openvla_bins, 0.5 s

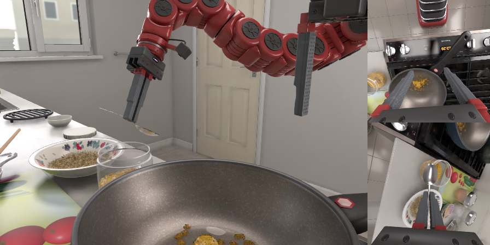R -109 -15 573, -25 95 -20, -47 -30 -83, 5. L 179 -13 314, 1 97 25, 68 18 -71, 80. Camera 1176, -1 -97 -26

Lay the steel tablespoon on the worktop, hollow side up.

119 159 204 128 178 91 0 128 128 128 128 128 128 255
